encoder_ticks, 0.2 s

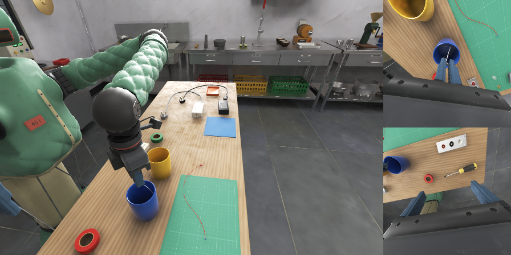R joints -5 121 19 111 122 -89 28, 597 -502 285, 0 0 -100, 0 -100 0, 110. L joints 109 3 -96 89 109 -86 130, 683 -259 138, 0 0 -100, 72 -69 0, 8. Torso joints 507. Camera 884 -542 515, -15 81 -57, 99 16 -3
1990,3420,2261,3317,3441,1033,2365,110,3290,2087,954,3059,3288,1075,3525,8,507

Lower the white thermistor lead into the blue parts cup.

1990,3420,2260,3317,3441,1033,2365,110,3269,2087,936,3072,3265,1099,3534,0,508
